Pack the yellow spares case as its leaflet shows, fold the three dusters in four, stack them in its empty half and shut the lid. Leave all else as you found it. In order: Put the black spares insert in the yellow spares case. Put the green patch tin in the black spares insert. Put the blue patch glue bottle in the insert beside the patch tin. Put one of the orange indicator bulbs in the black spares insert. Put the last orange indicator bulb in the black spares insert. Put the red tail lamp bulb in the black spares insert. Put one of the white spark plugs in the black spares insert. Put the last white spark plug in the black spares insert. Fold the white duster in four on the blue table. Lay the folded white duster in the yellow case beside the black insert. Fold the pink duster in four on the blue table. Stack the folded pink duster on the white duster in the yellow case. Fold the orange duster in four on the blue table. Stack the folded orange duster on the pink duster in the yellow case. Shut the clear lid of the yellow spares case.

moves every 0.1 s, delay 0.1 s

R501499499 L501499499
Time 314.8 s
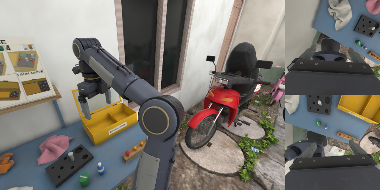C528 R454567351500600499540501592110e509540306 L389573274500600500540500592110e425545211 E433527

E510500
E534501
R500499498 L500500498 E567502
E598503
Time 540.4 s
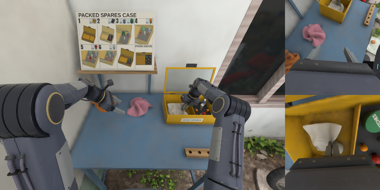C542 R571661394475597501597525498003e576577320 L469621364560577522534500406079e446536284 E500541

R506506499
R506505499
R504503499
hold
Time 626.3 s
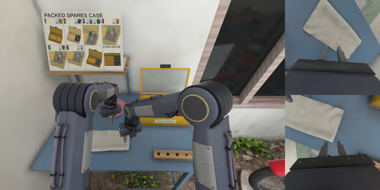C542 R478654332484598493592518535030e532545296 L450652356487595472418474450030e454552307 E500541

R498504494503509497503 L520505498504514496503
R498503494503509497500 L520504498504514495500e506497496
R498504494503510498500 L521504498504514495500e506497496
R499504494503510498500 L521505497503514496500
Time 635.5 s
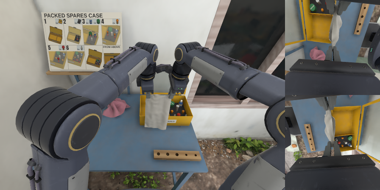C542 R531595358492599515501485599008e564535276 L505595358508599515499515401004e465536279 E500541

hold
hold
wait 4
R500495501 L500496500
R500491503502500500500 L500492502502500500500
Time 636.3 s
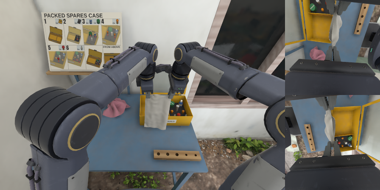C542 R531594358492599515501485599008e564535276 L505594358508599515499515401004e465536279 E500541

R500487504503500500500 L500487505503500500500
R500484505504500500500 L500483506504500500500
R500483507504500500500 L500483507504500500500
R500483507504500499500 L500483507503500500500
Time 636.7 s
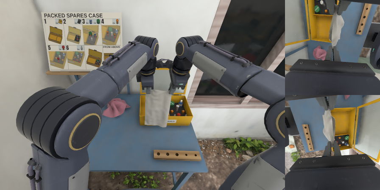C542 R532588361492598520501480598008e563535276 L505588361508598520499521402003e465536279 E500541

R499483507504500499500 L500483507503500500500
R499483508504500500500 L500483507504500500500
R500487509503500500500 L500488509504500499500
R500491511502500500500 L499492511503500499500
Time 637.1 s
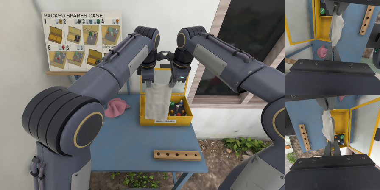C542 R532581365493596525500475597008e562535277 L505582365508596525499526403003e466537281 E500541

R499494512502500500500 L499493512502500500500
R499494512503500500500 L500493512502500500500
R500493512 L500494512502500500500
R500494511502500500500 L499494511502500500500
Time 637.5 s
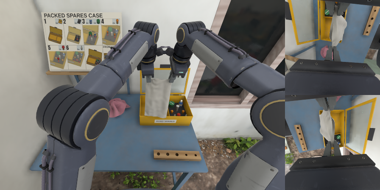C542 R532579371492596528500472596008e560536281 L505579371508596528499528404003e468539285 E500541

R499498511 L499498511502500500500
R499502510 L500502510
R499503510 L500504509
R499505509 L500505508
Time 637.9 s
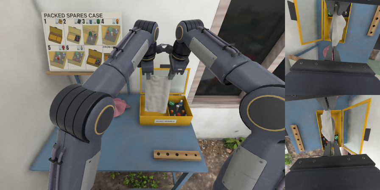C542 R532579376492595529500471596008e559538285 L505580376508595530499530405003e469542289 E500541

R499510505 L499510505500500500500
R500516501499500500500 L499517501499500500500
R500519499 L499519500499500500500
R500520499499500500500 L499520500498500500500
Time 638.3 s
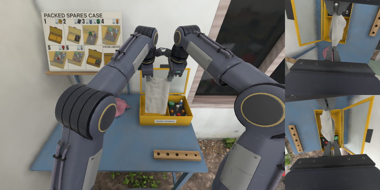C542 R532586378492596528500472596008e559539287 L505586378508596528499529404003e470543290 E500541

R499519499499500500500 L499520499e504502501
R499520500499500500500 L500519499499500500500
R500520499499500500500 L500518499499500500500
R500518499498500500500 L499519500
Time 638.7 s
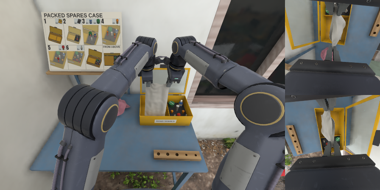C542 R532595378492596526500474597008e560539287 L505595378508596526498526403003e471543290 E500541

R499513500 L499514500499500500500
R499509500 L499509499
R499504499
hold
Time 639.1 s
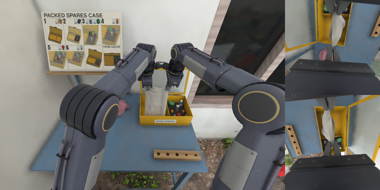C542 R532600378492597525500475597008e560540288 L505600378508597525498525403003e471544291 E500541

hold
hold
hold
hold
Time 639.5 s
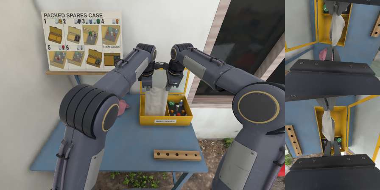C542 R532600378492597525500475597008e560540289 L505600378508596525498525403003e471544291 E500541

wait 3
R500505503 L500505503
R500510507 L500510507
R500511509 L499512509
R500510508 L499511509
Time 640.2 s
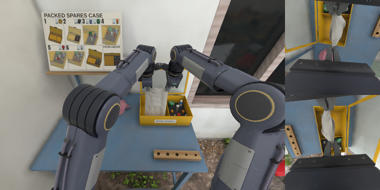C542 R532603381492597525500475597008e559541291 L505603380508597525498525403003e472545293 E500541

R499512510 L499511510
R499514512502500500500 L500513512501500500500
R499514513 L499514514502499499500
R500513513502500500500 L499514513503500499500
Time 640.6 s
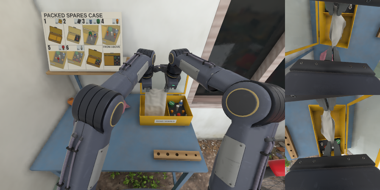C542 R532609386492596526500474597008e558544296 L505609386508596526499526403003e473549298 E500541

R500514513502500500500 L499514513
R500514513503500500500 L500514513502500500500
R499514513 L500514513
R499513513502500500500 L499514512502500500500
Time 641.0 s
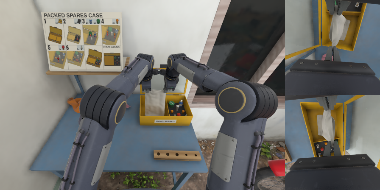C542 R532615392492596529500471596008e557547301 L506615392508595529499529404003e474553302 E500541

R499514513502500500500 L499514513502500500500
R500514513502500500500 L500513513502500500500
R500514513503500500500 L500514513502500500500
R499514513 L500514513503500500500
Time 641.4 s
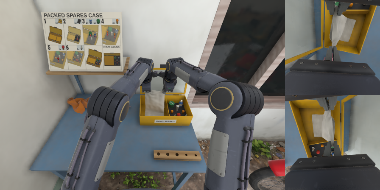C542 R532622398492595531500469595008e556551305 L506622398508595531499531405003e475558307 E500541

R500513513502501500500 L499514513
R500514513502501500500 L499514513502500500500
R500514513502500500500 L499514514502500500500
R499513512502500500500 L499513513502500500500
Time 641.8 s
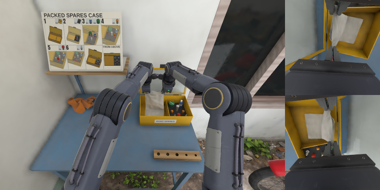C542 R532628405493594534501466594008e555556311 L506628405508594534498534406003e476564311 E500541

R499513513503500500500 L500513512502500499500
R500513513 L500513512503500499500
R500510509 L500510509
R499506505501500500500 L500505506
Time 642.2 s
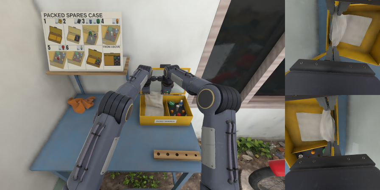C542 R532635410493593536501464593008e554561315 L506635410509593536499537407003e476569315 E500541

R499502502 L499503502
hold
hold
hold
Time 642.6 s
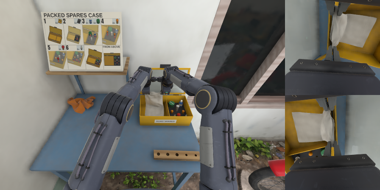C542 R532636412492593537501463593008e553562315 L506636412509593537499537407003e476571316 E500541

R499500496 L499500496
R499502493 L499502494
R500504490501501500500 L500504491501501500500e504494494
R500505488500502500500 L500505489
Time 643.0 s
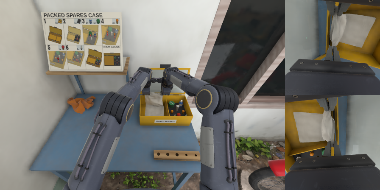C542 R532637409493593537501463593008e554560314 L506637410509592537498537407003e477568314 E500541

R500505486500502500500 L500506487500502500500
R500506486 L499506487
R500506486500501500500 L500506488500501500500
R500507486500502500500 L500507488500502500500
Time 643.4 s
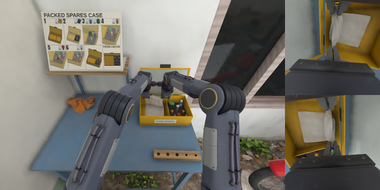C542 R532640404493593537503463593008e555556311 L506640405510592537496538407003e477564311 E500541

R499510483499502500500 L499510485499502500500
R499512480499502500500 L499512481499502500500
R499513479499503500500 L500513480499503500500
R500513479499503500500 L500513482499503500500
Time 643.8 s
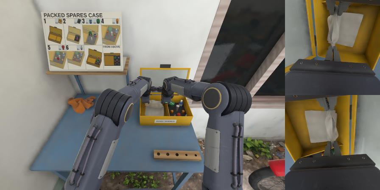C542 R532645396495593536507464593008e554553308 L506646398511593536493536407003e477560308 E500541

R500515483498502500500 L499515485498502501500
R499516486498501500500 L499516488498501501500
R499516488498501500500 L499517489498501500500
R499516488498501500500 L499516489498501500500
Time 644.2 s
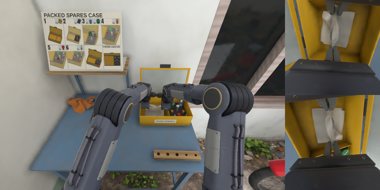C542 R532653390496594534509467594008e554553307 L506653392511594533490534406003e477560308 E500541

R500514491498501500500 L500514492498501500500
R500513493498501500500 L500513494498501500500
R500513495498501500500 L499513496498501500500
R499512496498501500500 L499511496498501500500
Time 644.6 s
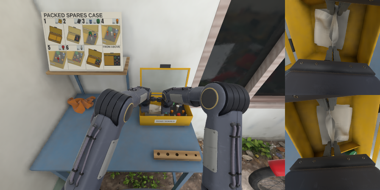C542 R532659387496595531510470595008e553554309 L506659390511595530489531406003e477562309 E500541

R499506497 L500506497
R500501498
hold
hold
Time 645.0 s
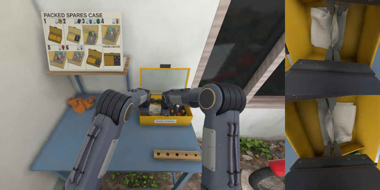C542 R532661386496595530511471595008e553555310 L506661389512595529488530405003e477563310 E500541

R499499498
R499499497500501500500 L499499499500501500500
R499499496500502500500 L499499497500502500500
R499499495500503501500 L499500496500503500500
R499499494501503500500 L499500497500503500500
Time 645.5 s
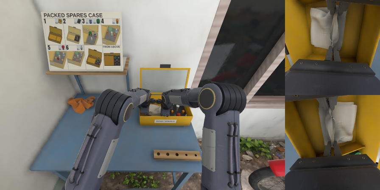C542 R532661385496595530513471595008e552554309 L506661389512595528486530405003e476562310 E500541

R499499494501503500500 L499499497500503500500
R498500494500503500500 L499499497500502500500
R499500495 L499499497500502500500
R499499495500501500500 L499500497500502500500
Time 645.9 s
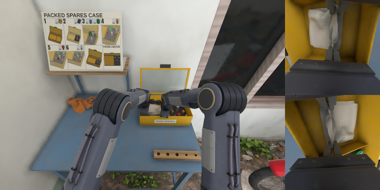C542 R532661383498595530517470594008e550553308 L506661388513595527483529406003e475562310 E500541

R499499496500502500500
L500500498500501500500
hold
hold
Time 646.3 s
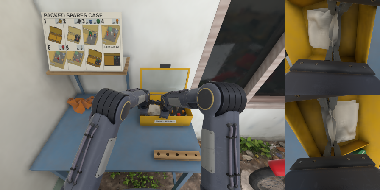C542 R531661382498595530519471594008e550553308 L505661387513595527481529406003e474562310 E500541

R500499499500500500513 L499500499501500500519
hold
hold
L500500499
hold
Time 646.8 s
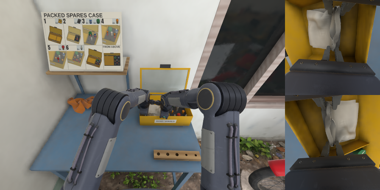C542 R532661382498595530519471594021e550553308 L505661387513595527481529406022e474561310 E500541

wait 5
R500498499 L500499499
R500495498 L499496498
R499491497 L498492497e502495495
R499490496 L498489496
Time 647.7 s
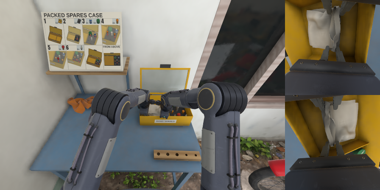C542 R532660381498595530519471594021e550552306 L505660387513595527481529406022e475560309 E500541

R500490495 L498489496
R500490496 L498489497
R500489496 L499489497
R500490496 L499490496
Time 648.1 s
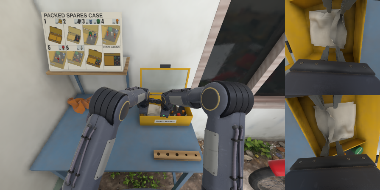C542 R532656380498595530519471594021e551549304 L505656386513595527481530406022e474557307 E500541

R500489496e498495494 L498489496
R500484497 L498484497
R499479499 L499479499
R500477500 L500477499
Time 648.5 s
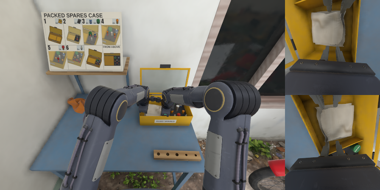C542 R532650379498595530519471594021e552546300 L504650385514595527481530406022e472554304 E500541

R499477499 L500477499
R499477499 L500476500
R499478499 L499478499
R500486499 L499487499
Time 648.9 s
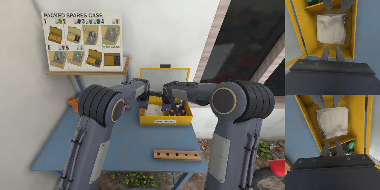C542 R532640379498595530519471594021e553543296 L504640385513595527481530406022e471551301 E500541

hold
hold
hold
R499498497500499501500 L498498499500497499500
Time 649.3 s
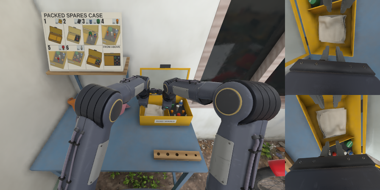C542 R532638379498595530519471594021e553543296 L504638385513595527481530406022e471551301 E500541

R499496494500498503503 L495498499500493498500
R499495491499498505500 L493497500499489497500
R499494489498498506504 L491496500499486497503
R499493488498497506500 L490496501499485497500
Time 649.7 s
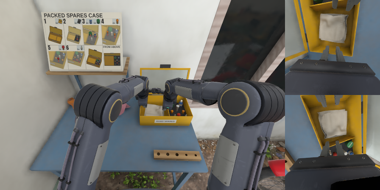C542 R531636377492595529518473595023e558542293 L502637385513595528494529405022e471550300 E500541

R499493488499497506500 L490496500499485497504
R498494488499497506500 L490496500499484496500
R498493489498497507503 L490496500499484496505e505500497
R499493489498497507500 L490497500499485497500
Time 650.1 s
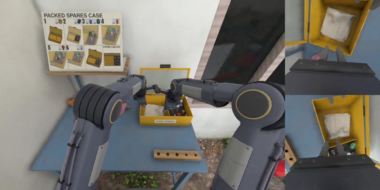C542 R531634372482595526516476596029e564541290 L498636386511595530518527406028e472549299 E500541

R499493488498498506500 L491497500499485497500
R498492488499498506500 L490496500499485496500
R498492488499497506504 L489496501499485496500
R499493488498497507500 L490496501499485497500
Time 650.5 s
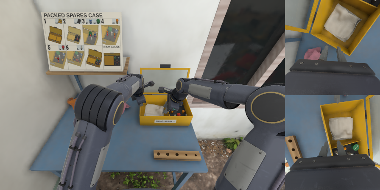C542 R530630367472593524515480597033e568540286 L493634386509595530541524412028e472549298 E500541

R498493489498497507500 L490498500499484497503
R496494489498497508500 L490502501499483496500
R492495489498496509500 L489506501499483496500
R491497489498496509500 L490508501499483496500
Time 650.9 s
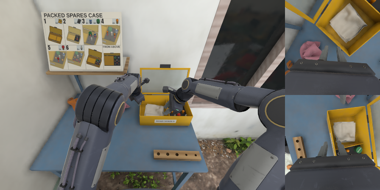C542 R529628363460590519512484598032e573540283 L489635387507595531563520425031e473549298 E500541

R491497489498496509500 L489508502498483496500
R491496490498496509500 L490508502498483496500
R491496490498496509500 L489508502499482496500
R491497489498496509500 L489508501499483497500
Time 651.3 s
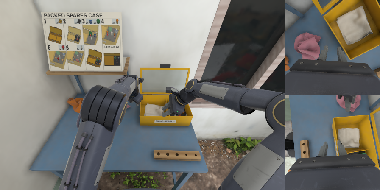C542 R525626359447584514508488599032e576542283 L485639388505595530582513444031e475551299 E500541

R491497489498496509500 L489508501499483497500e508507505
R492496489497496509500 L489508502499482496500e508508505
R492496489498496509500 L490508501499483496500
R491496489498496509500 L489509501499483496500
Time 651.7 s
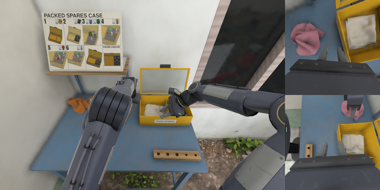C542 R522625354435576508503493600032e579543283 L480643389502596529594508467031e478554301 E500541

R491496489498496509500 L489508501499483496500
R492496489498496509500 L489508502499483496500
R491496489498496509500 L491508502499484496500
R488496490497496509500 L493511505499490498500
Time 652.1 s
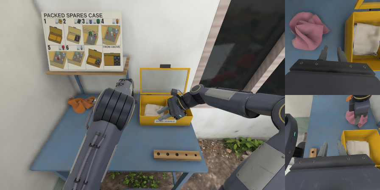C542 R518624350425566502498496600032e582545284 L476647391500596527600501493031e479557304 E500541

R484497489497496510500 L496515509
R482498489498495511500 L497517511
R482498489498495511500 L497516511
R483498489497496510500 L497515511
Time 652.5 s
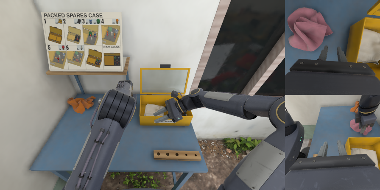C542 R512623345416554494492498600032e584548288 L474653395500596527600500499031e479563309 E500541

R484498489498496509500 L497515510
R488498491498497507500 L498511507
R491498494499498505500 L498507505
R495499497500499503500 L499502502
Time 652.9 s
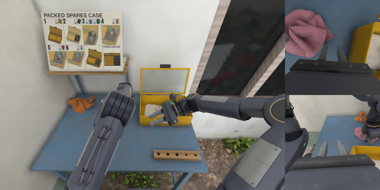C542 R506622342410543488487500599032e586551291 L473659399500596526600501499031e478568313 E500541

R498499498500499501500
hold
hold
L499503506
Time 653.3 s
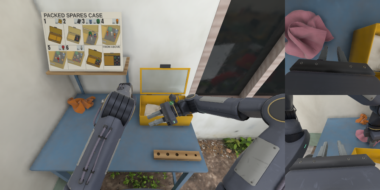C542 R505622341410541487485500599032e586552292 L473660399500596527600501499031e478568314 E500541

L499506513
L499508515
L499507514
L498506510
